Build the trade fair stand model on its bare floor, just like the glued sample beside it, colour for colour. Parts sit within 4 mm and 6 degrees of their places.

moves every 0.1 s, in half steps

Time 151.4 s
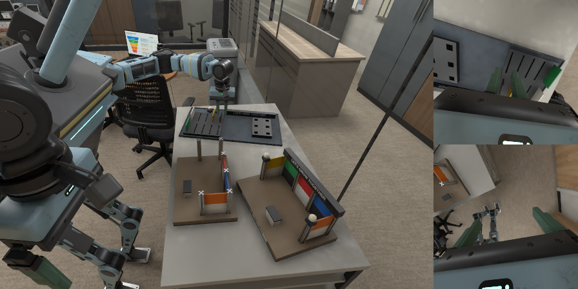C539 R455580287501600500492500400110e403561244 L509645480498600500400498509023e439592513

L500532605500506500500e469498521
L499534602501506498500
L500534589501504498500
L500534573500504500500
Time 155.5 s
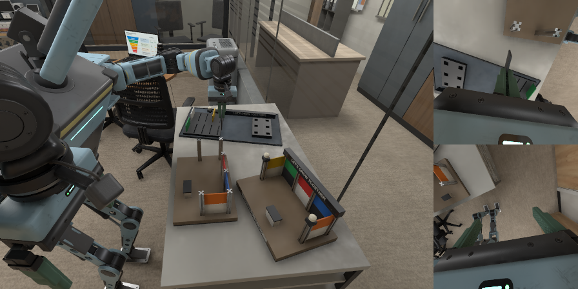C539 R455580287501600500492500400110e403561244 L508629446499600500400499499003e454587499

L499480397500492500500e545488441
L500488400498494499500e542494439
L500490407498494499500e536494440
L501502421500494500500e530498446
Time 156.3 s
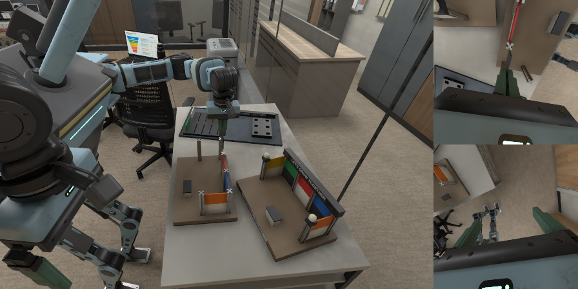C539 R455580287501600500492500400110e403561243 L507629415499600500400499492003e467587479

L499504497
hold
hold
L502506501
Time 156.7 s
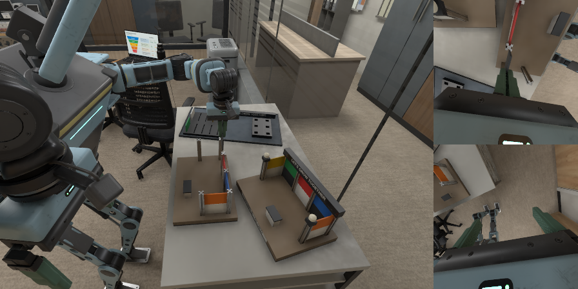C539 R455580287501600500492500400110e403561243 L507629414499600500400499492003e467587479

L503510502
L503510502
L502508501
L500510500
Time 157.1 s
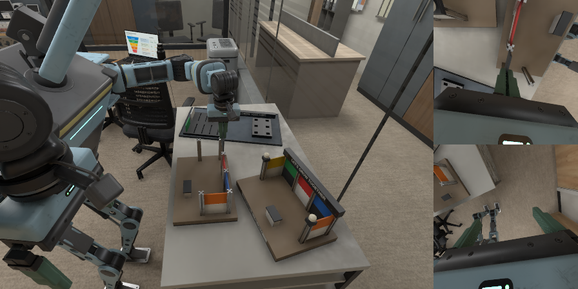C539 R455580287501600500492500400110e403561243 L508631415499600500400499492003e467588479

L498510499
L500510500
L500508500
hold
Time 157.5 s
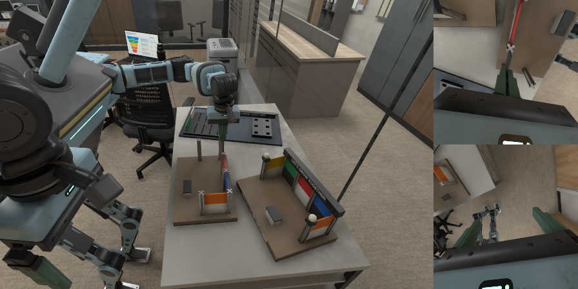C539 R455580287501600500492500400110e403561243 L508633415499600500400499492003e467589479

hold
L500500500
hold
L500502500
L500516500502498501500
L500534500
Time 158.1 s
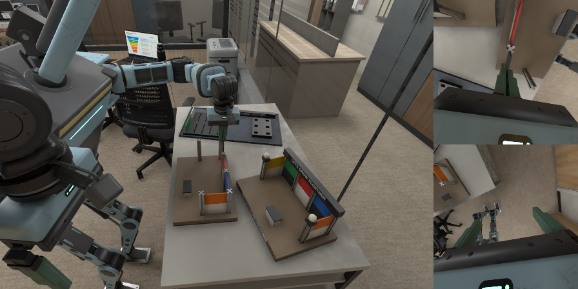C539 R455580287501600500492500400110e403561243 L508636415499600501400499491003e467590479

L500550500
L500558500
L500560500
L499560502e495524504
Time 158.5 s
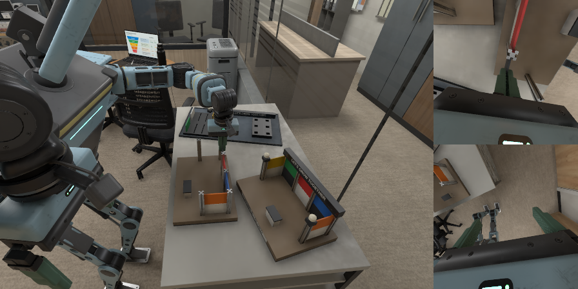C539 R455580287501600500492500400110e403561243 L508646415499600501400499491003e466595479

L499560502e496522502
L500556500e497522501
L500546500
L500530500
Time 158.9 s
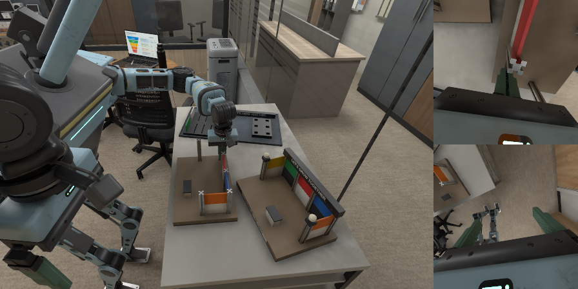C539 R455580287501600500492500400110e403561244 L508659415499600501400499491003e465600480

L500514500
hold
L500502500
hold
L500502500500500500517
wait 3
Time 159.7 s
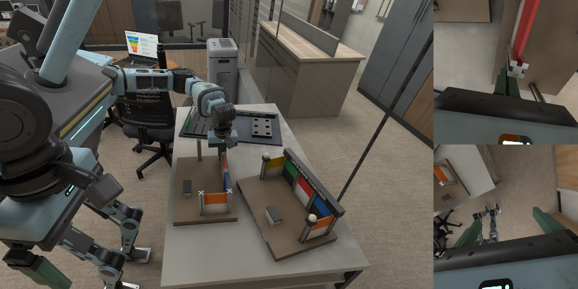C539 R455580287501600500492500400110e403561244 L507660415499600500400499492003e465601480

hold
hold
L500496500
L500484500
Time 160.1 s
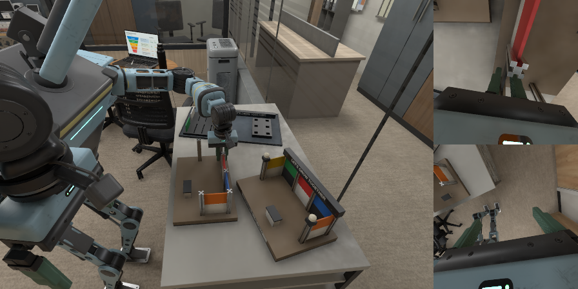C539 R455580287501600500492500400110e403561244 L507660415499600500400499492020e465601480

L500466500
L500444500
L499426502500500500503
L495422509500502500500
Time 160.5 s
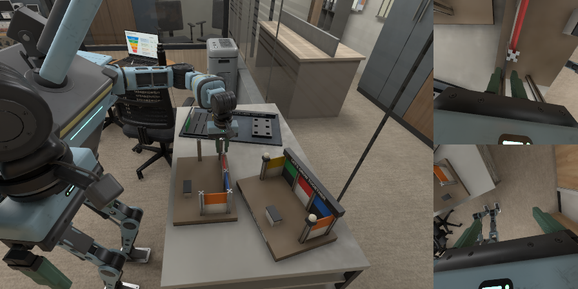C539 R455580287501600500492500400110e403561244 L507649415499600500400499492022e466596480

L488430521e493466519
L473446545499504502500e479472543
L460460567499506502500e464478567
L449478584500508500500
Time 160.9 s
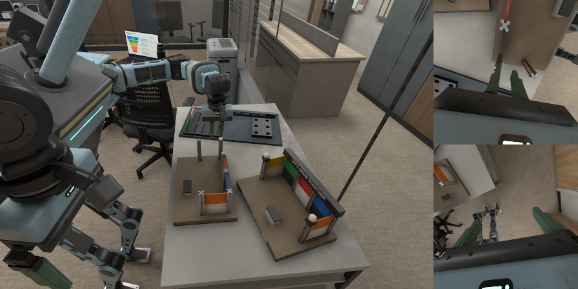C539 R455580287501600500492500400110e403561243 L501636426499600500400499495023e461590489

L445490591500508500500
L446498593500508500500
L446510593501508503500
L447516592501508503500
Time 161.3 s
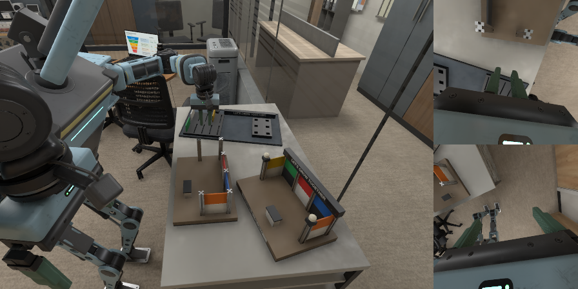C539 R455580287501600500492500400110e403561244 L489636446499600500400499501023e447591507

L445518591500508500500
L445522591500508500500
L448526590502508501500e405492553
L449532588502508501500
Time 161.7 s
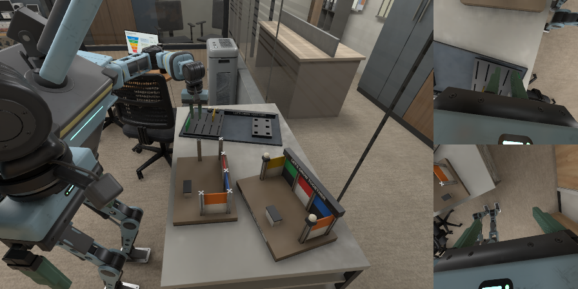C539 R455580287501600500492500400110e403561244 L478641466499600500400499508023e427590520

L448536586500508500500
L450542582500508500500
L456542576500506500500
L464544563500504500500
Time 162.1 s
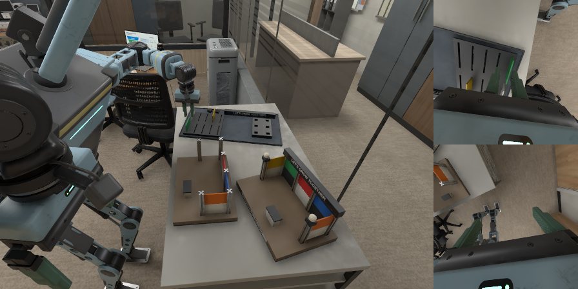C539 R455580287501600500492500400110e403561243 L469649481499600500401499512023e406588527

L475542546500504500500
L486536527
L493526512
L498514503
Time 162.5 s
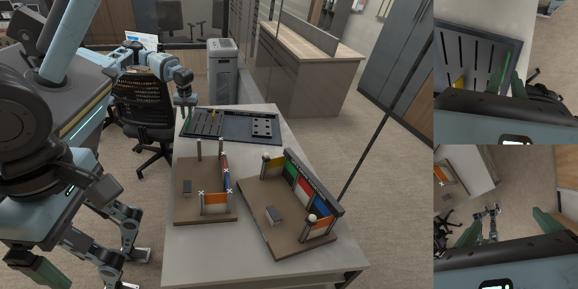C539 R455580287501600500492500400110e403561243 L465657488499600500401499514023e400587528

hold
L500500500
hold
L500502500
L502516501
L502528501
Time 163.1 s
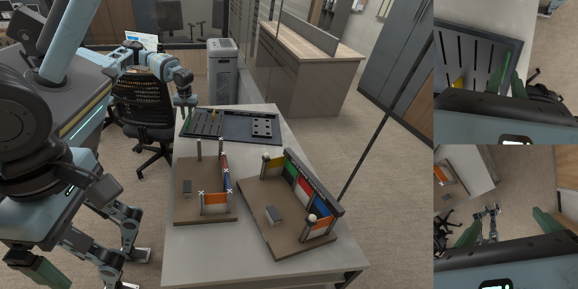C539 R455580287501600500492500400110e403561243 L465658488499600500401499514023e400587528

L502532501
L502526501
L500514500
L500504500
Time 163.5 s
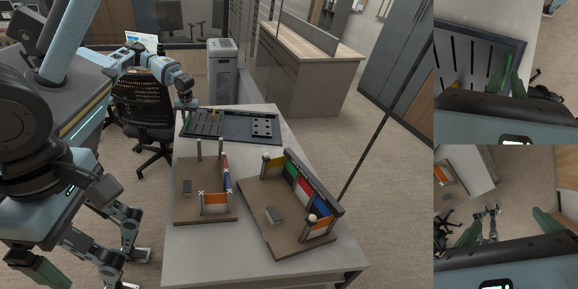C539 R455580287501600500492500400110e403561243 L465664489499600500401499514023e402588528

hold
L500500500500500500477
hold
hold
